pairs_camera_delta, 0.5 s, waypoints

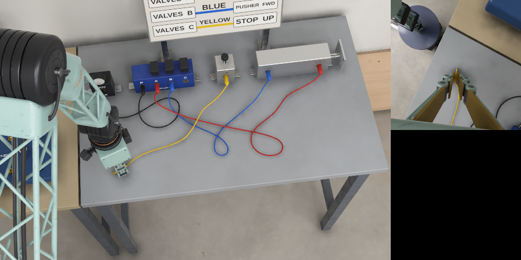R -233 118 1671, 4 43 90, -43 -81 40, 15. Camera 2426, -4 -42 -90

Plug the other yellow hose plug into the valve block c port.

position x=+2 y=-10 z=-14 rotation rx=+0.1 ry=+0.3 rz=+0.7 grip=-15
